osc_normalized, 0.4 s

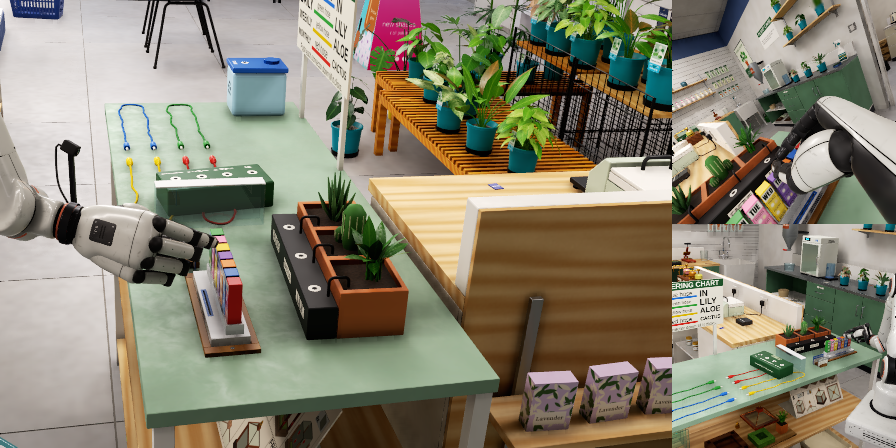R 484 -507 144, 93 -3 -37, 5 -98 21, 0, tips 22 55 174, 24 78 176, 9 62 103, -14 57 92, -31 56 82. Base. Camera -108 -1657 773, 54 73 -41, 82 -56 7

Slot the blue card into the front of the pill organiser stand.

[0.100, 0.279, 0.005, -0.221, 0.320, 0.238, 1.00, -0.008, -0.059, 0.027, -0.013, 0.059, 0.027, 0.000, 0.000, 0.039, 0.003, -0.011, 0.029, 0.004, -0.009, 0.029, 0.000, 0.000, 0.000]
